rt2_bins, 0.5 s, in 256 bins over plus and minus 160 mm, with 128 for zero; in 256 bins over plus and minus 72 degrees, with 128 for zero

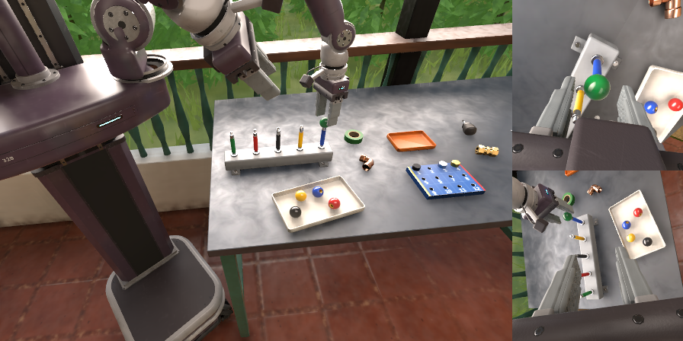R 344 310 380, 5 63 -77, 76 -52 -38, 41. L 276 597 155, 1 0 -100, 95 -32 1, 52. Camera 682 6 588, -58 45 -68, 65 76 -4

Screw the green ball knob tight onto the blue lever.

0 128 128 128 128 128 128 143 128 129 181 128 128 128 115
